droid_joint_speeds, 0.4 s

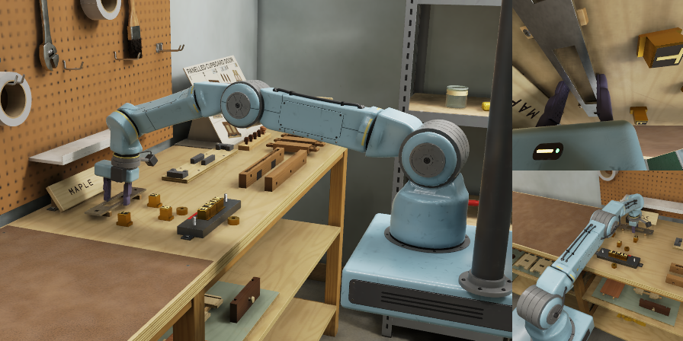R joints 6 76 5 34 -26 77 -115, 794 -57 20, 8 1 -100, -100 0 -8, 44. Torso joints 538. Base. Camera -49 1279 551, 33 -90 -28, -94 -35 1

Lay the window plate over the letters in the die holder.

[0.02, -0.29, 0.02, 0.38, 0.03, -0.12, 0.06, 0.56, 0.000, 0.000, 0.000, 0.000]
